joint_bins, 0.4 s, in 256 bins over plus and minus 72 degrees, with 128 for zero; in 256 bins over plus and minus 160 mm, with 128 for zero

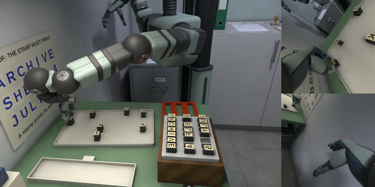R joints 170 41 89 142 80 -41 14, 282 -139 251, 0 0 -100, 100 0 0, 81, tips 13 -10 103, 18 89 104, 3 90 105, -11 90 102. L joints 103 26 27 34 -37 -95 -94, 577 263 38, 5 -2 -100, 48 88 1, 13, tips 13 -21 105, 13 -57 106, 5 -37 62, -9 -34 56. Torso joints 606. Base. Camera 547 906 425, -30 -83 -47, -93 37 -5

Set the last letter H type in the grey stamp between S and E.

128 128 128 128 128 128 128 255 128 128 128 128 128 128 128 128 128 128 128 128 126 128 128 127 128 129 127 0 128 126 127 128 132 127 128 128 128 128 128 128 128 128 128 128
